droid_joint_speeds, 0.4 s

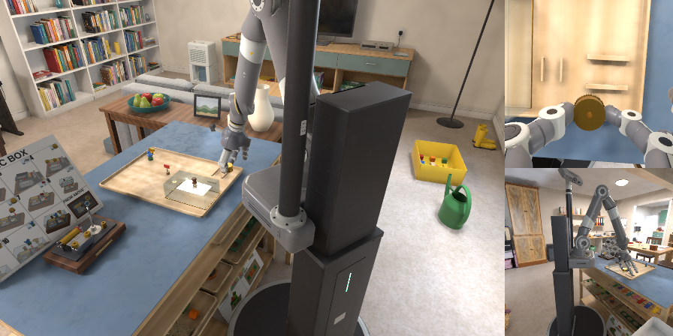R joints -17 17 -14 141 42 18 11, 449 58 877, 20 13 -97, 56 -83 0, 31, tips 0 -28 176, 30 101 174, 0 26 178, -30 99 175. Torso joints 746. Base. Camera -539 561 1566, 72 -45 -54, -53 -85 0

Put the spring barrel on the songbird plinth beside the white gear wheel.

[-0.08, -0.04, -0.04, 0.01, -0.11, 0.00, 0.16, 0.90, 0.000, 0.000, 0.000, 0.000, -0.013, 0.005, 0.000, 0.000, 0.000, 0.000, -0.003, 0.000, 0.001, 0.000, 0.000, 0.000]
